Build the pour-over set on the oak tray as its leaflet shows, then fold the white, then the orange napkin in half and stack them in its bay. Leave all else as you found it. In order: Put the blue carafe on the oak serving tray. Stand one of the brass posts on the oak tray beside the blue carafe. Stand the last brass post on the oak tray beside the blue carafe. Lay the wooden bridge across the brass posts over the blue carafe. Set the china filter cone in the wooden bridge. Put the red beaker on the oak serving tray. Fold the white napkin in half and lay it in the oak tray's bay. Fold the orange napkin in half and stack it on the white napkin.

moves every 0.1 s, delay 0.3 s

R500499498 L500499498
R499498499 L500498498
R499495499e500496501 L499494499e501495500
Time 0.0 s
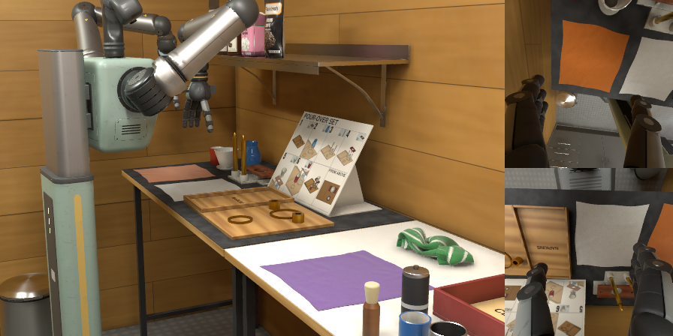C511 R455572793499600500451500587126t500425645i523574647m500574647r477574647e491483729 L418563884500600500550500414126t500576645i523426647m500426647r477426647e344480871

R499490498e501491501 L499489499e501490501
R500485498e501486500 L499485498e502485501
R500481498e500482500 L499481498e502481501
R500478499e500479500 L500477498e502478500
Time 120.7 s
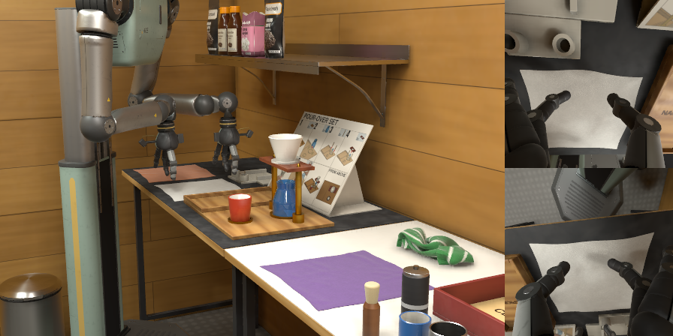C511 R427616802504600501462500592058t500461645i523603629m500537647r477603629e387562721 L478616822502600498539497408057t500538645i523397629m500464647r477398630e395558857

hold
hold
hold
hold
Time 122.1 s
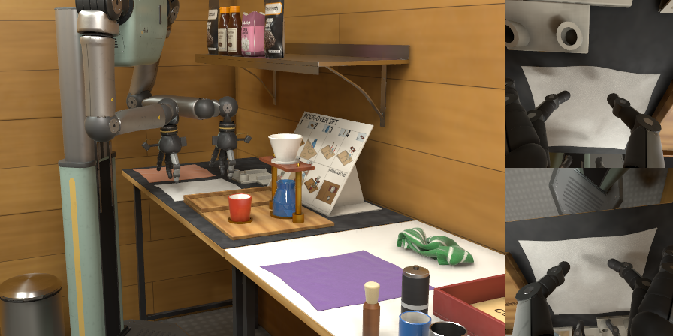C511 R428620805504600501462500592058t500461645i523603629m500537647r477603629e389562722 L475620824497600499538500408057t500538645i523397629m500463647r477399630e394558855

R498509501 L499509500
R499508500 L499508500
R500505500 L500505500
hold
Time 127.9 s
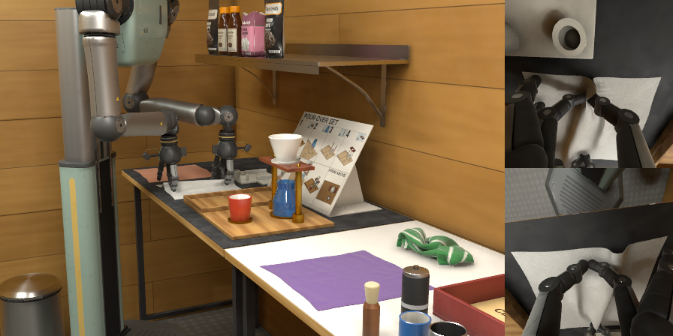C511 R428628806504600502463500593000t500491646i523602629m500505648r477602629e393562723 L475627826497600499537500407000t500506643i523423645m500490644r477422645e392558849

R497484503t500479500i500503498m500526500
R497488504t500482500
R497492506
R496496507
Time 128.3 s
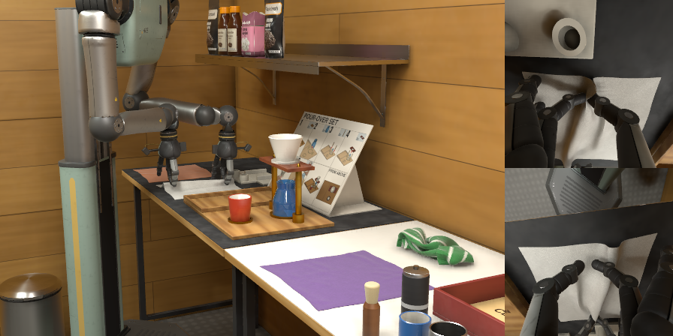C511 R427623807504600502462500593018t500481645i523601630m500516647r477601630e392562723 L475627826497600499537500407000t500506643i523422645m500490644r477422645e392558849

R496498507
R496500506
R496500506
R497501505
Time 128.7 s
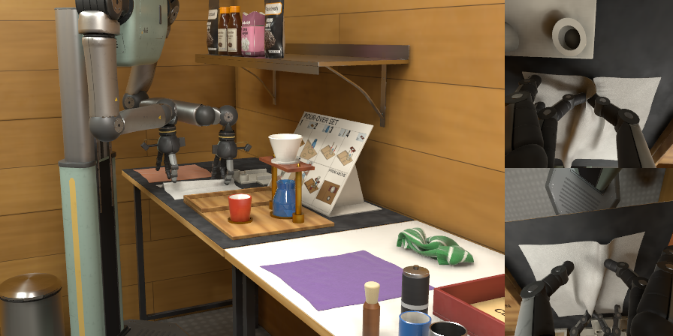C511 R426620810504600502462500593047t500467645i523603629m500532647r477602629e391562725 L475627826497600499537500407000t500506643i523422645m500490644r477422645e392558849

R498502503
R498503502
R498504502
R498505502
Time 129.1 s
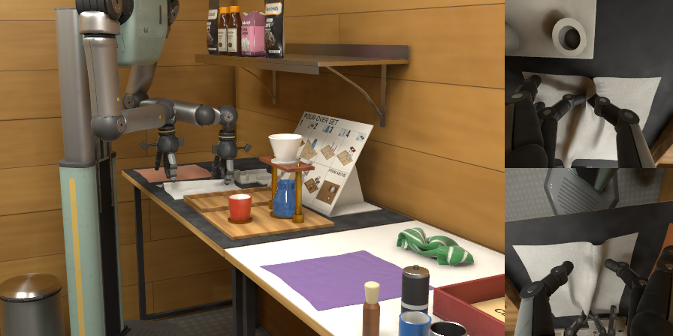C511 R425621812504600502463500593048t500467645i523603629m500532647r477602629e392562727 L475627826497600499537500407000t500506643i523422645m500490644r477422645e392558849

R499506500
R499508499
R499509499
R500508498
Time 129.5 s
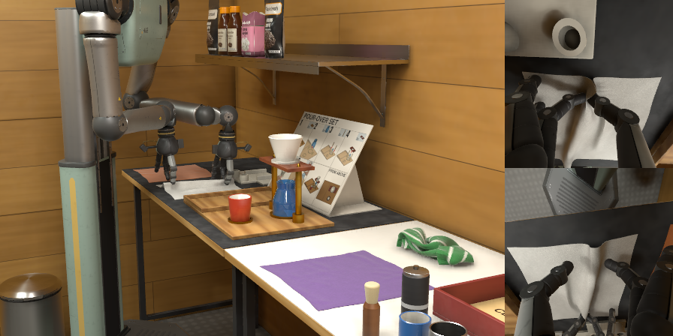C511 R425623813504600502462500593048t500467645i523603629m500532647r477602629e393562728 L475627826497600499537500407000t500506643i523422645m500490644r477422645e392558849

R502507495
R502507493
R502506492
R502504493
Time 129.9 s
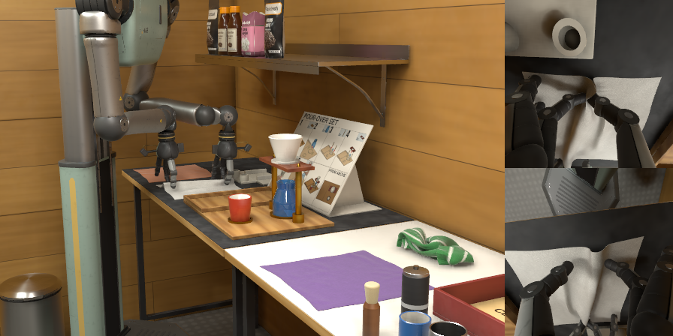C511 R425626813504600501462500593048t500467645i523603629m500532647r477602629e394562727 L475627826497600499537500407000t500506643i523422645m500490644r477422645e392558849

R502503495
R501502497
R500502498
hold
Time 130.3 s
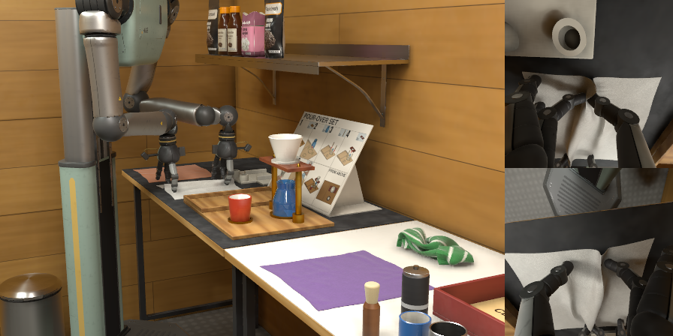C511 R426629810504600502462500593048t500467645i523603629m500532647r477602629e394562725 L475627826497600499537500407000t500506643i523422645m500490644r477422645e392558849

hold
R500502499t500503500m500496500
Rt500507500m500493500
R501502499t500510500m500490500
Rt500512500m500488500
Rt500513500m500488500
Rt500512500m500487500
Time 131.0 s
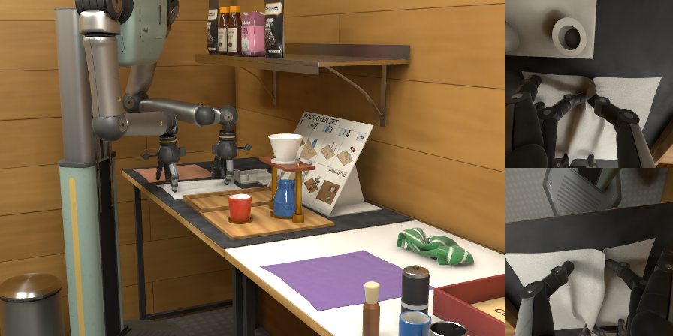C511 R426629809504600502462500593047t500468645i523603629m500533647r477602629e394562725 L475627826497600499537500407000t500506643i523422645m500490644r477422645e392558849

Rt500507499m500489499
Rt500502499m500494500
Rt500506498m500497499
Rt500509497i500498502m500494497r500497503
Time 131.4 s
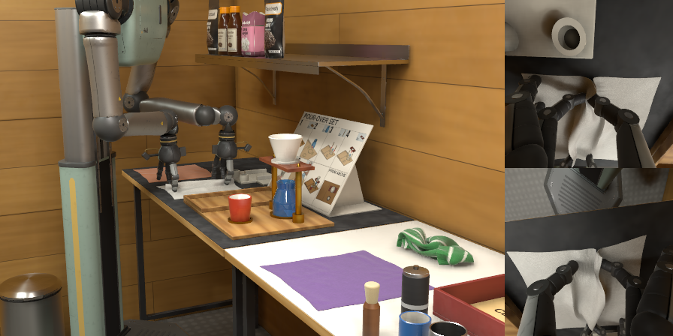C511 R427629809504600501463501593029t500475646i523603629m500521647r477602629e394562725 L475627825497600499537500407000t500506643i523422645m500490644r477422645e392558849

Rt500512497i500494505m500492496r500494505
Ri500492506m500493497
Ri500493506r500494505
Ri500494505m500498500r500494505
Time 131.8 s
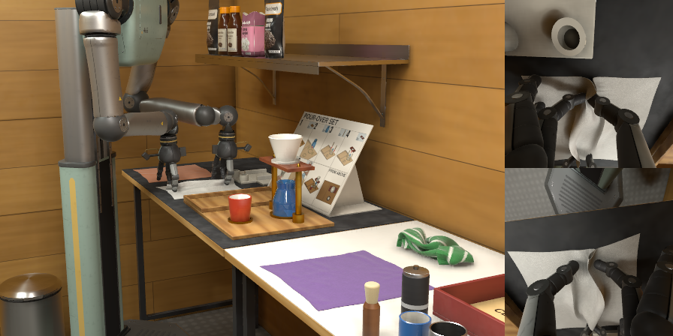C511 R427629809504600501463501593021t500476645i523603629m500515646r477602630e395562725 L475627825497600499537500407000t500506643i523422645m500490644r477422645e392558849

Rt500505499i500493505m500498500r500493505
Rr500493505
Rt500504499m500498500
Rt500504499i500495503m500498500r500495503
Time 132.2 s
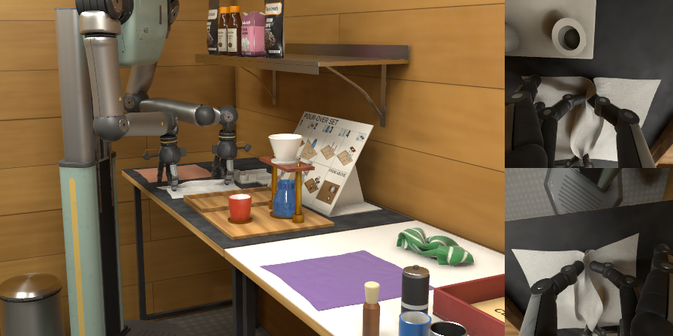C511 R427629809504600501463501593007t500484644i523595636m500508643r477595635e395562725 L475627826497600499537500407000t500506643i523422645m500490644r477422645e392558849

Ri500495503r500497502
Rt500502500m500499500
Rt500502500i500499501
R498499500t500508498i500501499m500491497r500503498
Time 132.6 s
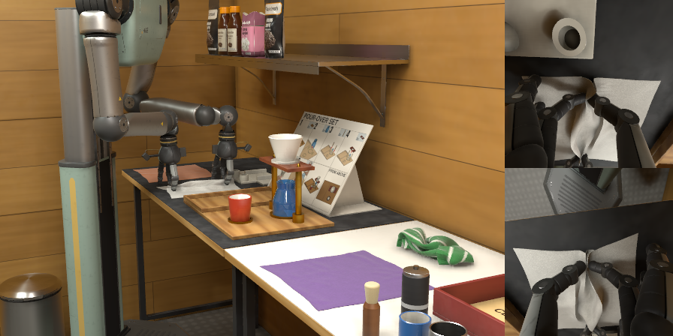C511 R427629809504600501463500593002t500487643i523587641m500507644r477587641e395562725 L475627826497600499537500407000t500506643i523422645m500490644r477422645e392558849

R498497500t500515494m500481490
Rt500517492i500501499m500477487r500502499
Rt500518491i500498501r500499501
Ri500496502m500476486
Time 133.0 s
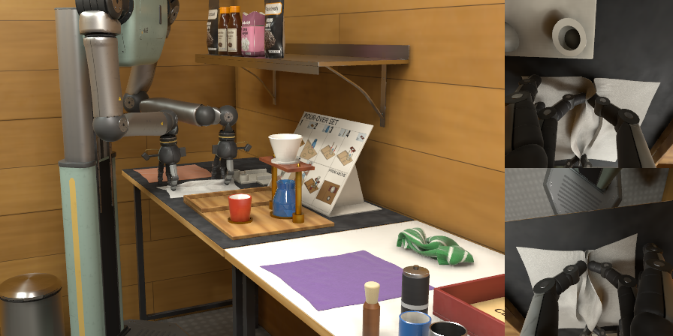C511 R427629809504600502463500593000t500488643i523585642m500506644r477588641e394562725 L475627826497600499537500407000t500506643i523422645m500490644r477422645e392558849

R499499500i500495502r500499500
Ri500496502 L499499500
Ri500496502
R499499499
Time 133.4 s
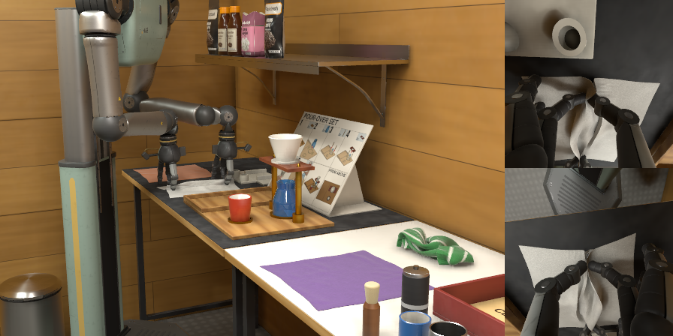C511 R427629809504600502463500593000t500489643i523583643m500506644r477588641e394562725 L475627826497600499537500407000t500506643i523422645m500490644r477422645e392558849

Ri500497501
L499499499
R500499500
R500497500 L500497500
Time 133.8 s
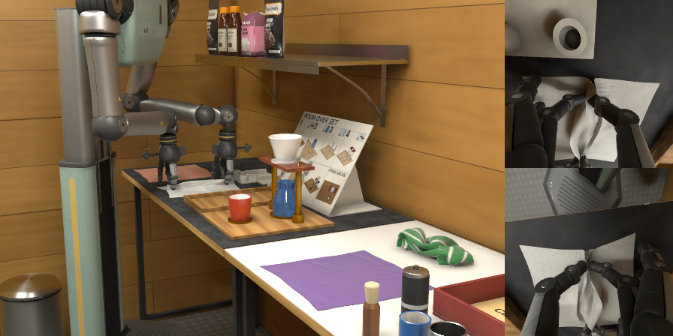C511 R427628809504600502463500593000t500489643i523579645m500506644r477584643e394562725 L475627826497600499537500407000t500506643i523422645m500490644r477422645e392558849

R499495500 L500495500
R499491499 L499490499
R499487499 L499486499
R499481500 L499481500
R499476500 L499476500
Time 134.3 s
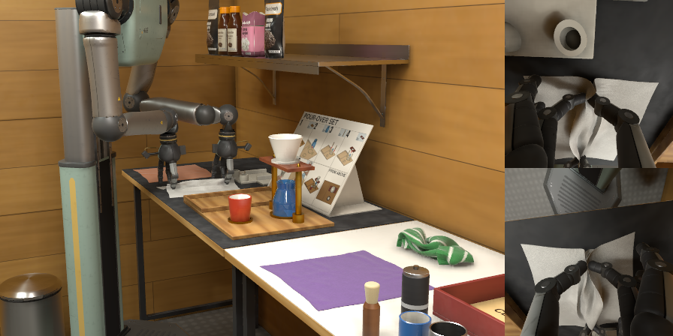C511 R427627809504600502462500593000t500489643i523577645m500506644r477584643e394562725 L475626826497600499537500407000t500506643i523422645m500490644r477422645e392558850

R499482500 L499482500
L499492500
R499498499
hold
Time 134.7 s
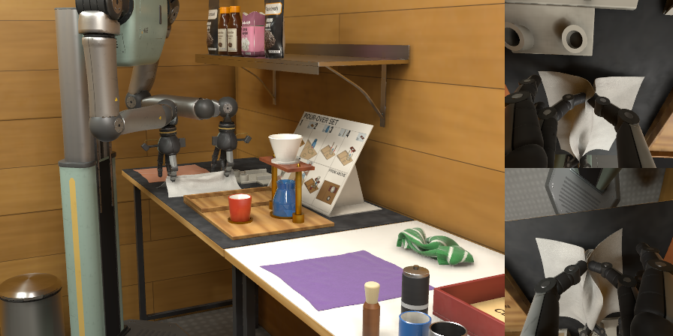C511 R427619809504600502462500593000t500489643i523577645m500506644r477584643e391562726 L475618826498600499537500407000t500506643i523422645m500490644r477422645e393557856

hold
hold
R499489500501501498500 L500489500501500497500
R498477500501501495500 L500477499502501494500
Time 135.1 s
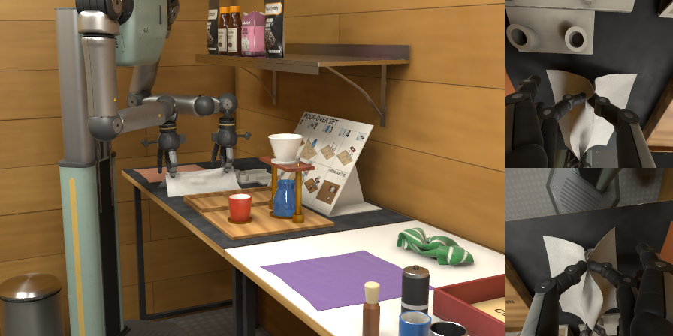C511 R427617809504600502462500593000t500489643i523577645m500506644r477584643e390562726 L475617826497600499537500407000t500506643i523422645m500490644r477422645e394557858

R498465499502501492500 L499466499502502491500
R499459498502502490500 L499460498502502489500
R503457491502502490500 L503458491503501489500
R509462481502500490500 L509463482503500490500
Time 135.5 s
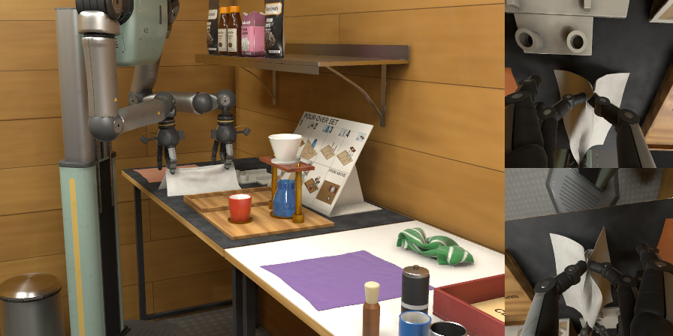C511 R427613809508600503463500593000t500489643i523577645m500506644r477584643e391562725 L475612826502600500537500407000t500506643i523422645m500490644r477422645e395556864

R518476468502499492500 L517477471502499492500
R525488457502498494500 L523488460501499493500
R526495452501498496500 L525494455501498495500
R524496452501498497500 L524495454501498497500
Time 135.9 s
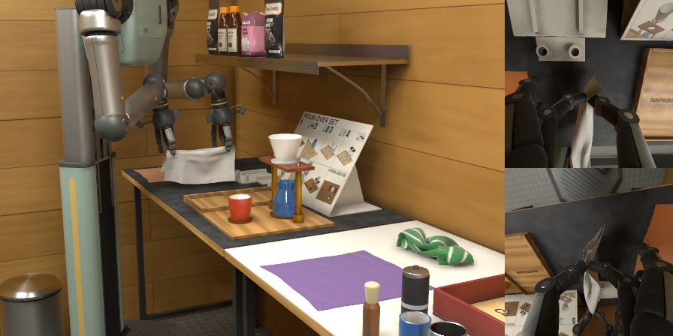C511 R429595806523597506465503594000t500489643i523577645m500506644r477584643e398562718 L477595822518598504535498406000t500506643i523422645m500490644r477422645e408550885

R521495455500498498500 L520495456500498498500
R519495458500498498500 L517494460
R514496467 L513495469499499499500
R509497478 L508497479
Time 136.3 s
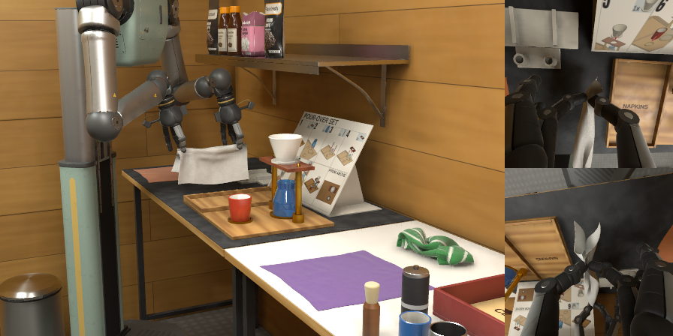C511 R440592786529595509463503593000t500489643i523577645m500506644r477584643e393558701 L488592805526596508538497407000t500506643i523422645m500490644r477422645e430554877

R505498489499500499500 L504498489
hold
hold
hold
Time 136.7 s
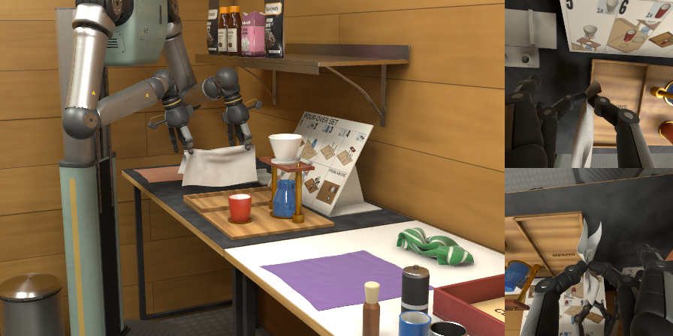C511 R447590772530595510461503592000t500489643i523577645m500506644r477584643e380556695 L494590790527596508539496408000t500506643i523422645m500490644r477422645e440556864

hold
hold
hold
hold
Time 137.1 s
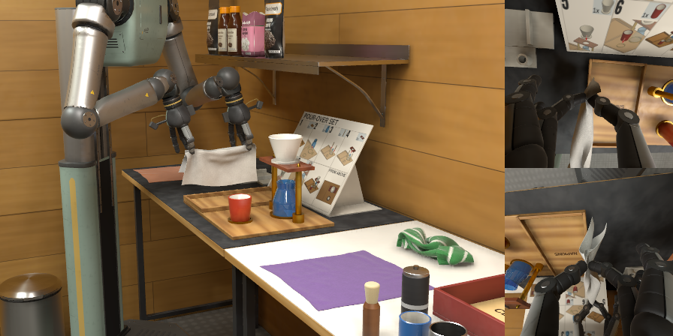C511 R447590771530595509461504592000t500489643i523577645m500506644r477584643e380555694 L495590790527596507539496408000t500506643i523422645m500490644r477422645e441557863

R499499501 L498499501
hold
hold
hold
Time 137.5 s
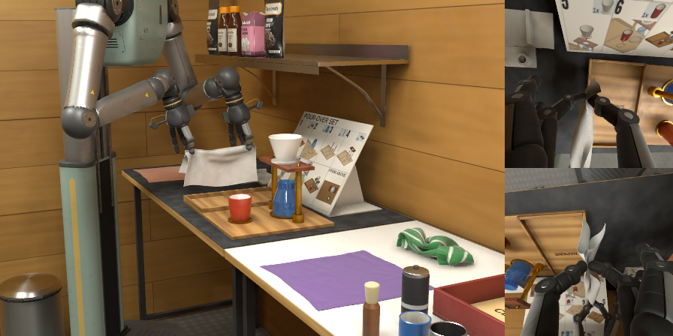C511 R447590771530595509461504592000t500489643i523577645m500506644r477584643e380555694 L495590790527596507539496408000t500506643i523422645m500490644r477422645e441557863

hold
hold
hold
hold
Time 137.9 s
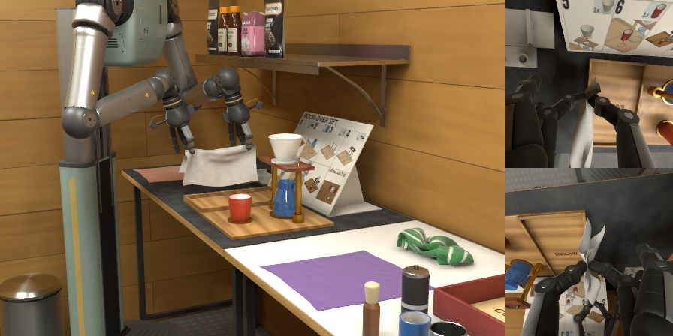C511 R447590771530595509461504592000t500489643i523577645m500506644r477584643e380555694 L494590790527596507539496408000t500506643i523422645m500490644r477422645e440557863

hold
hold
hold
hold
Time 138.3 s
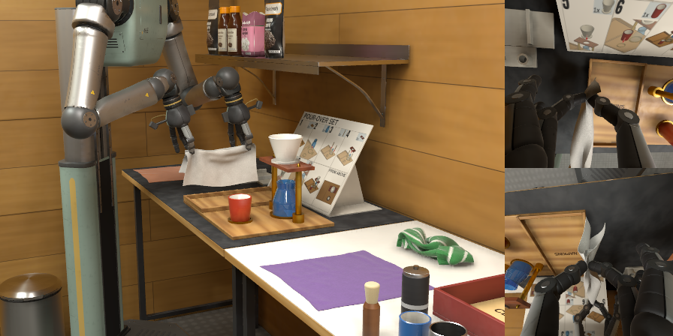C511 R447590771530595509461504592000t500489643i523577645m500506644r477584643e380555694 L494590790527596507539496408000t500506643i523422645m500490644r477422645e440557863

hold
hold
hold
R505508500501500499500 L506507500501500499500
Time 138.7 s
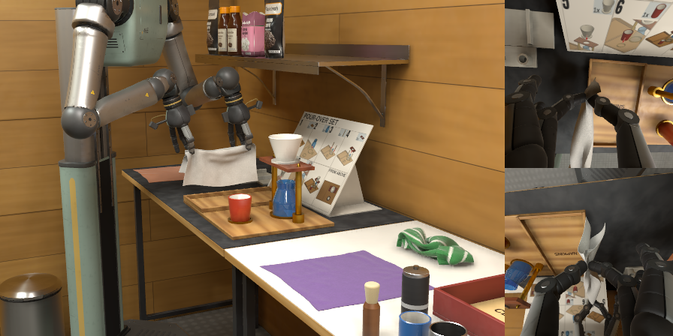C511 R447590771530595509461504592000t500489643i523577645m500506644r477584643e380555694 L494590790527596507539496408000t500506643i523422645m500490644r477422645e440557863

R512517499501500498500 L513515498501500498500
R517522495500500498500 L517519494501500498500
R518522491500500498500 L518520489500500498500
R515519483 L515518481
R512515476 L512515475
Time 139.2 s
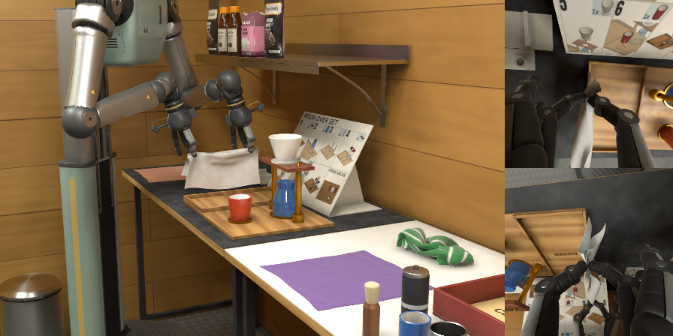C511 R450594771531594510461504592000t500489643i523577645m500506644r477584643e382555693 L497593790528596508539497408000t500506643i523422645m500490644r477422645e441557863

R510513472 L510512472e517499474
R511512472 L510512472
R511514473 L510514474
R512517474 L510517474
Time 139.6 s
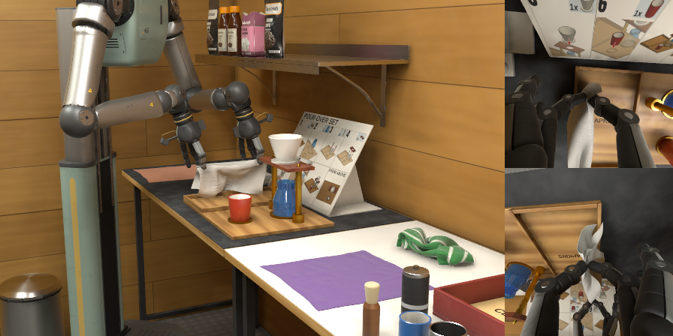C511 R457602764533594510461504592000t500489643i523577645m500506644r477584643e378554692 L505601782529595509539496408000t500506643i523422645m500490644r477422645e444557855

R511519475 L510519475
R510521477 L509521477
R509522479 L508522479e499498470
R508522481 L507523481e497498469
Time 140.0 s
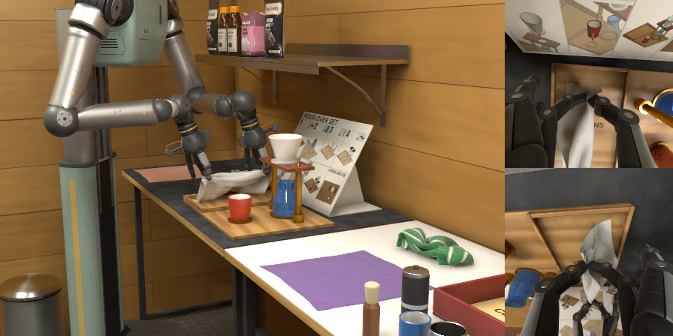C511 R462609752533594510461504592000t500489643i523577645m500506644r477584643e366555703 L509608770530595509539496408000t500506643i523422645m500490644r477422645e449557843

R506520484 L505521485
R504517488 L503517489
R502510494 L502509494
L500502499
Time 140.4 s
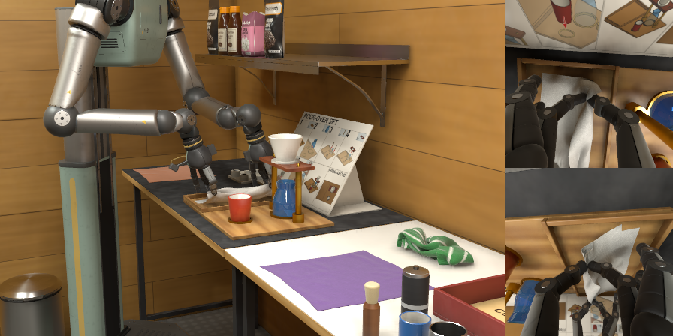C511 R466619742533594510461504592000t500489643i523577645m500506644r477584643e366555703 L514618761530595509539496408000t500506643i523422645m500490644r477422645e449556830

hold
hold
hold
hold
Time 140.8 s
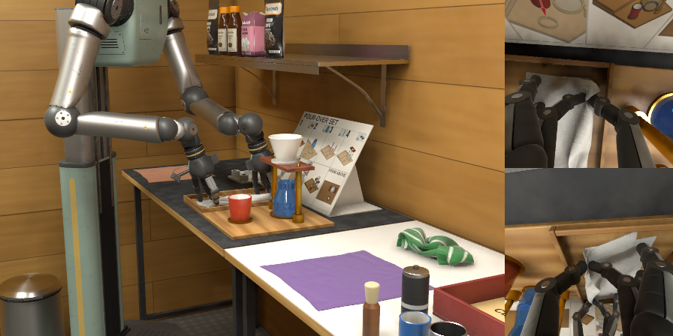C511 R467624739533594510461504592000t500489643i523577645m500506644r477584643e367555701 L515623757530595509539496408000t500506643i523422645m500490644r477422645e448556825

L500499501
hold
R500499501 L500499502
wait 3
Rt500515493i500503499m500479489r500503498 Lt500486493i500498499m500521490r500498499
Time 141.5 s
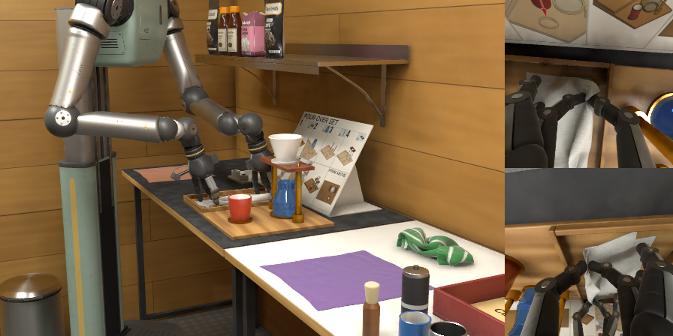C511 R467624739533594510461504592000t500489643i523577645m500506644r477584643e367555701 L515622757530595509539496408000t500506643i523422645m500490644r477422645e448556825

Rt500505497i500511494m500492496r500511493 Lt500498498i500488494m500509496r500490495
Rt500493501i500516491m500509502r500517488 Lt500511501i500478487m500495501r500482490
Rt500488502i500518489m500515503r500515489 Lt500516502i500482489m500489503r500482489
Rt500487502i500516489m500517503r500509493 Lt500518502i500487491m500487503r500487491
Rt500491501m500510502r500505496 Lt500511501i500493494m500491502r500490492
Rt500496500i500506495r500505496 Lt500505500m500497500
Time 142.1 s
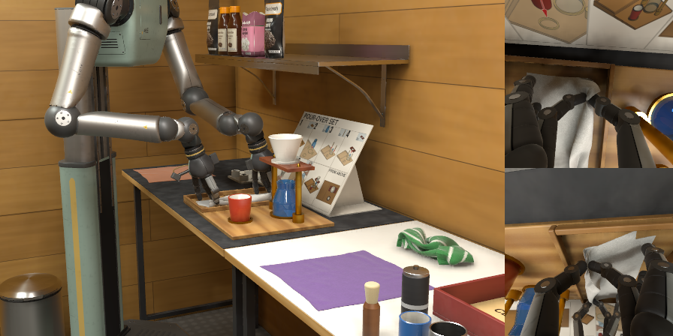C511 R468624739533594510461504592001t500488643i523586641m500507644r477590639e367555701 L515622757530595509539496408000t500508643i523412640m500490644r477414641e448556825

Rt500499500 Lt500501500
R500497499 L500497498i500497497
R502493495 L502492494
R502486494 L502485494
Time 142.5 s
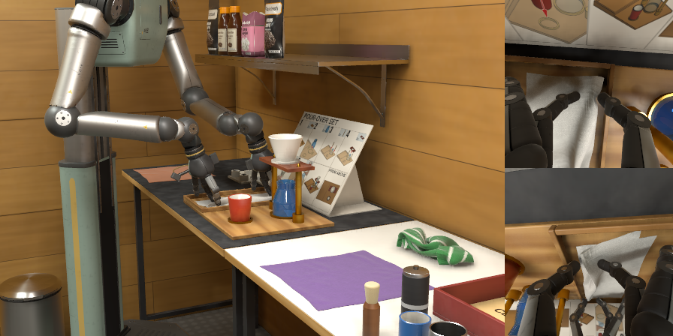C511 R468624739533594510461504592027t500477645i523601630m500521647r477601631e367555701 L515622757530595509539496408027t500523645i523400631m500479647r477399630e448556825

R501478497 L501478498i500497497
R497474501 L499474503500499500500
R493474503499499500500 L498472508
R486479503499497500500 L497475518500497500500
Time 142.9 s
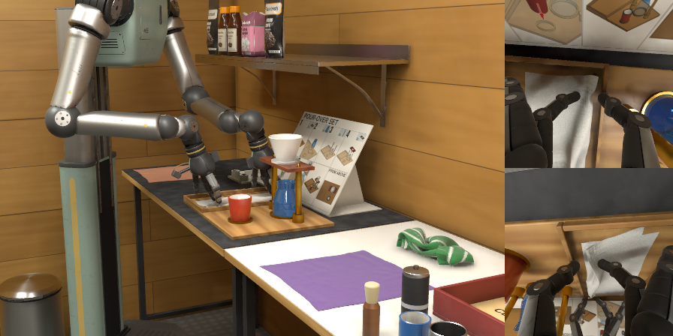C511 R469619736533594510461504592027t500477645i523603629m500521647r477602630e366556706 L516618755530595509539496408027t500523645i523400631m500479646r477397629e450555824

R475489504499496501500 L495482530499493501500
R465498505499494501500e471486487 L492488540498490501500
R459502506498493501500e467478464 L491491545498489501500
R457503506499493501500e469474454 L491492547499489501500
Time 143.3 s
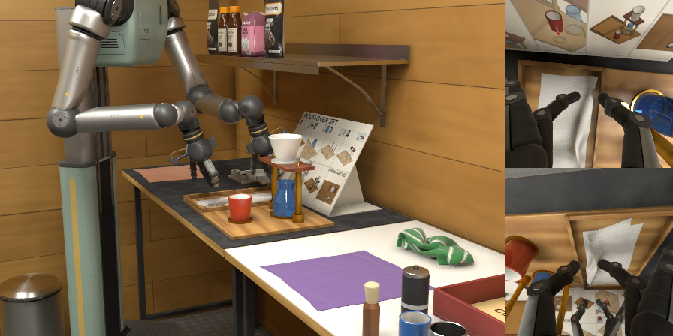C511 R466610737533594511459504591027t500477645i523603629m500521647r477602630e364557715 L515608759530595509541496409027t500523645i523400631m500479646r477397629e453554829

R460504506499493500500e476472454 L491494545499489502500
R466503505499494500500e482474462 L493495539499491502500
R475502504499496501500e489481474 L495496528499494501500
R486501503500498500500 L497497516500496500500
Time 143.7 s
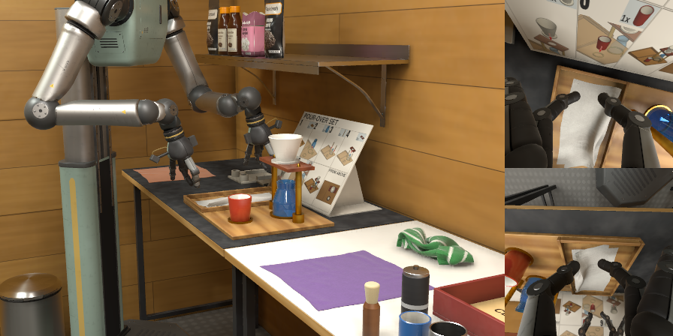C511 R449610739530595512451505587027t500477645i523603629m500521647r477602630e351549703 L512604777527596511555494417027t500523645i523400631m500479646r477397629e451556845

R494501501500499500500 L498499507
R498500500
hold
hold
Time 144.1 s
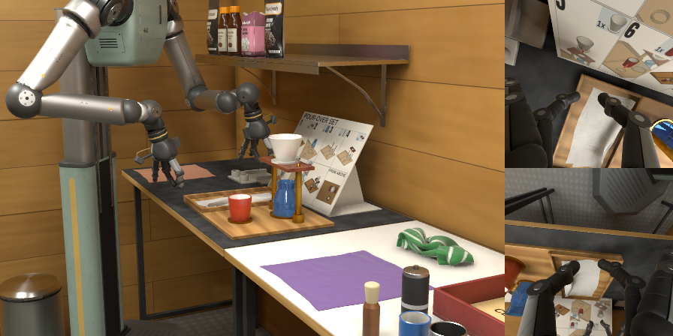C511 R438611741529595512445506583027t500477645i523603629m500521647r477602630e345540690 L509602790524596512563493423027t500523645i523400631m500479646r477397629e449556855

hold
hold
B500500505
B501501513
B502502523
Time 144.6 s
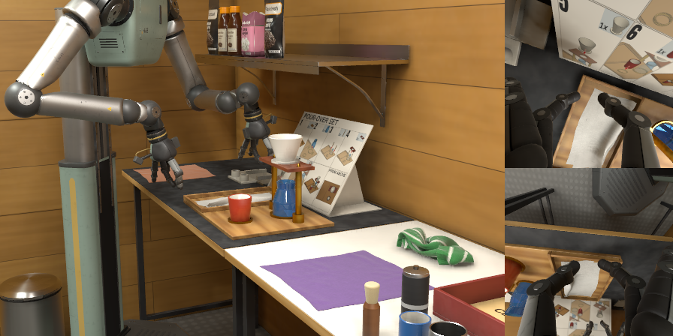C511 R438611740529595513445506583027t500477645i523603629m500521647r477602630e345540690 L509602790524596512563494423027t500523645i523400631m500479646r477397629e449556856

B503502532
B504503541
B505503549
B505504557
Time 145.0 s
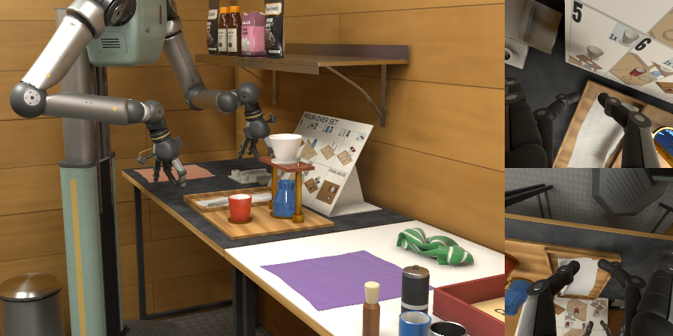C511 R441611743528595514441506580027t500477645i523603629m500521647r477602630e349540689 L510602796524596514567494426027t500523645i523400631m500479646r477397629e447556858

B505504564
B506505568
B507505573
B507505576
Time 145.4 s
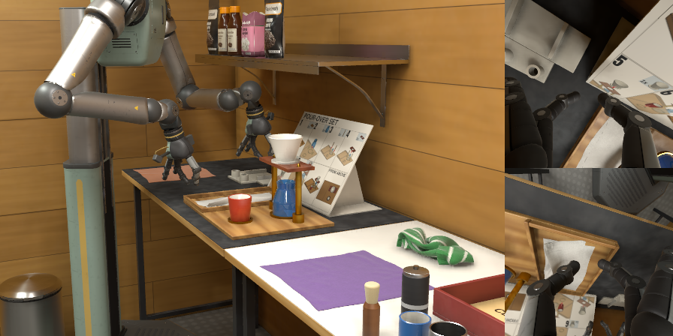C511 R450611753526595518429506570027t500477645i523603629m500521647r477602630e366540685 L509602816521596517578494438027t500523645i523400631m500479646r477397629e439556867

B507506579
B507506580
B507506581
B507505580
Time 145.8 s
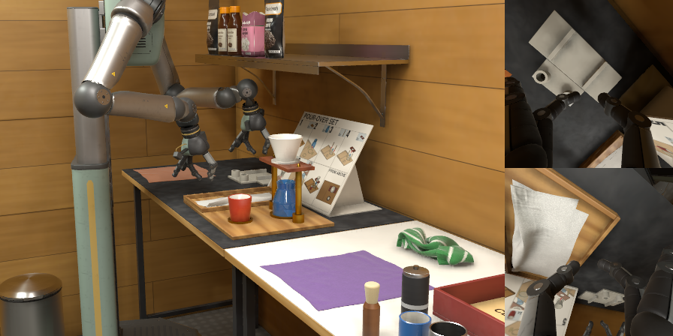C511 R459611770521595524415506552027t500477645i523603629m500521647r477602630e393540685 L503603845517596521590494457027t500523645i523400631m500479646r477397629e423556878

B507505579
B506505575
B506505571
B506505564
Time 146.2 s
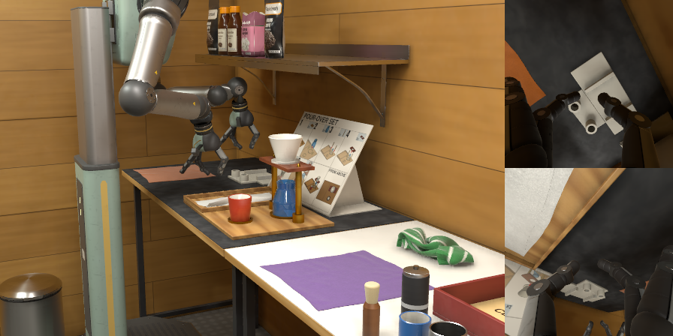C511 R465611789515595528405506530027t500477645i523603629m500521647r477602630e421540691 L490602873511596525598494480027t500523645i523400631m500479646r477397629e404556886

B505504559
B504504552
B504503544
B504502535
